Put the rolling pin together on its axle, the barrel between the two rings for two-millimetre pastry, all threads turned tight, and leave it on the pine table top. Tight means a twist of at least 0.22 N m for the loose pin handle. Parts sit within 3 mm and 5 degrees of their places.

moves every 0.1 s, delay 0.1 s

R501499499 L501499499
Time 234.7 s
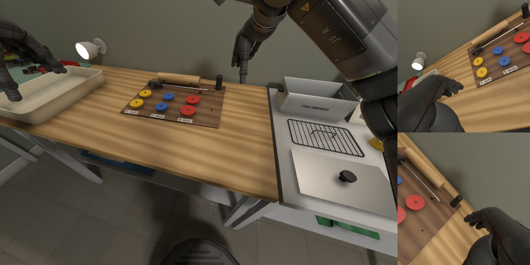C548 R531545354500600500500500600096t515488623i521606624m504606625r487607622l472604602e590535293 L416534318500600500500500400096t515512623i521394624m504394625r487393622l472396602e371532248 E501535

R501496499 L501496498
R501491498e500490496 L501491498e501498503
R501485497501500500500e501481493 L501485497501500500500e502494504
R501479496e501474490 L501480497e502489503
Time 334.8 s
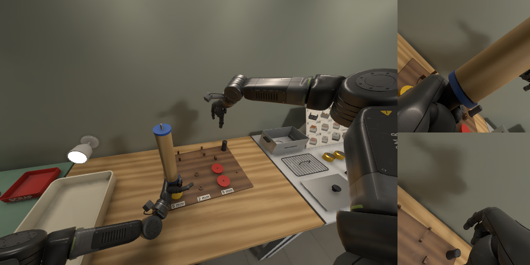C537 R524590394501600501470500596047t515504624i515589625m506543574r490540566l479539560e588528315 L487629342586493551551502414012t507496623i520472577m505467571r491469567l481470565e397602266 E485536

R527539532501508501500
R528539532501509501500
R528539531500509501500
R527539531500508500500
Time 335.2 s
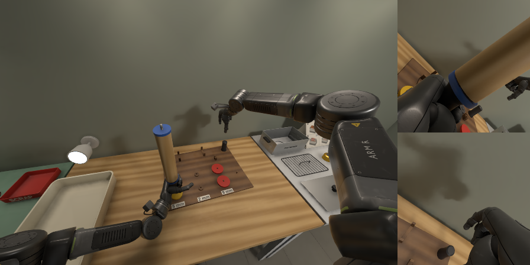C537 R535606407501600500481500598047t515504624i515589625m506543574r490540566l479539560e586539320 L486630342586493551551502414012t507496623i520472577m505467571r491469567l481470565e397602266 E485536

R522541526500507500500
R514542517501505500500
R507540508e487523506
R502531502
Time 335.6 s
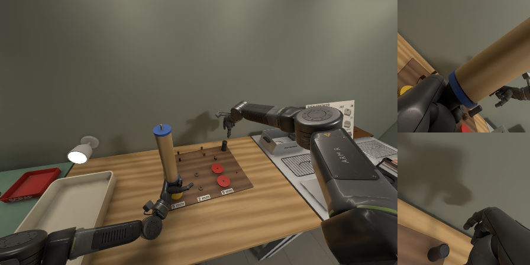C537 R543623416500600499490501599047t515504624i515589625m506543574r490540566l479539560e581551324 L487630342586493551551502414012t507496623i520472577m505467571r491469567l481470565e397602266 E485536

R500519499
R499508498
hold
hold
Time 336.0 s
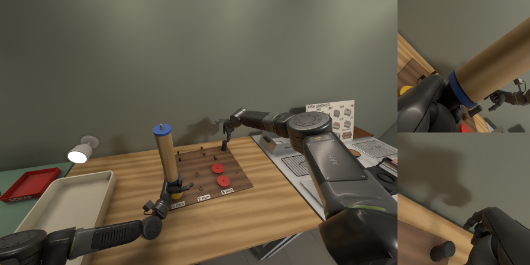C537 R544630417500600500490500599047t515504624i515589625m506543574r490540566l479539560e578556325 L487629341586493551551502414012t507496623i520472577m505467571r491469567l481470565e397602266 E485536

hold
hold
hold
R498497499
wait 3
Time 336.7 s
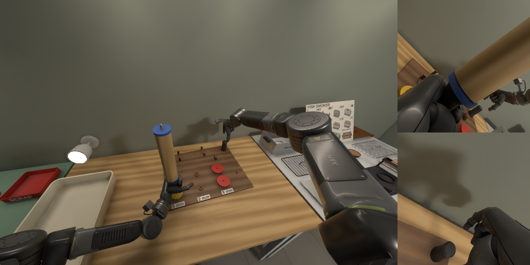C537 R543630417500600500490500599047t515504624i515589625m506543574r490540566l479539560e578556325 L487629342586493551551502414012t507496623i520472577m505467571r491469567l481470565e397602266 E485536

hold
Rt500498500i501503500m500500504
Rt500493500i503508500m499505522
Rt500487500i506513500m498528544
Rt500486499i506513499m499552544
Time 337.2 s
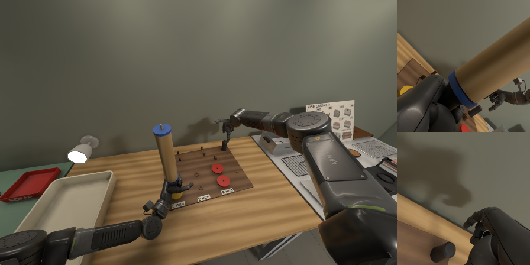C537 R544630417500600500490500599054t515500625i517595626m506544588r490540566l479539560e578556325 L487629342586493551551502414012t507496623i520472577m505467571r491469567l481470565e397602266 E485536

Rt500490498i505508498m500552527
Ri503503499m502538508
Rm502518501
Rm501508500
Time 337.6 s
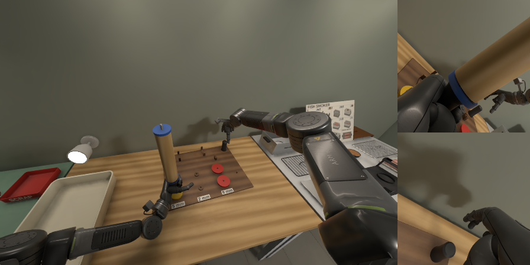C537 R544630417500600500490500599096t515488623i523606624m505602626r490540566l479539560e578556325 L487629342586493551551502414012t507496623i520472577m505467571r491469567l481470565e397602266 E485536

hold
hold
R499498498
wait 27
R500504498t500510502i500491502m500495500
R500511499t500516502i500486502m500489500
